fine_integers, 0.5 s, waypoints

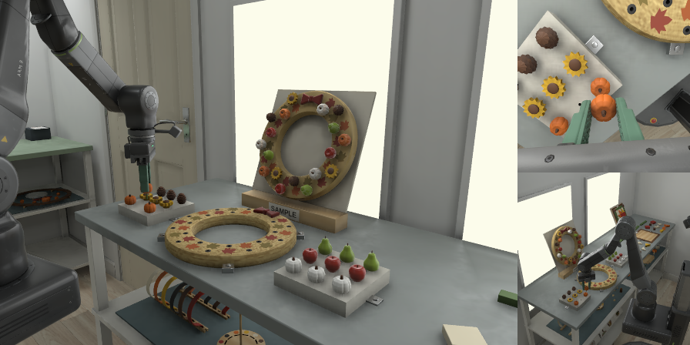R 463 -20 104, 0 0 -100, -81 -59 0, 29. Base. Camera -280 -783 384, 85 48 -23, 49 -87 0
46293,-2002,10437,-27988,14225,-12,2887,0,0,0

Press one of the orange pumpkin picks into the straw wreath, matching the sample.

41183,-14407,10220,-28031,14261,-15,1833,-1,2,1
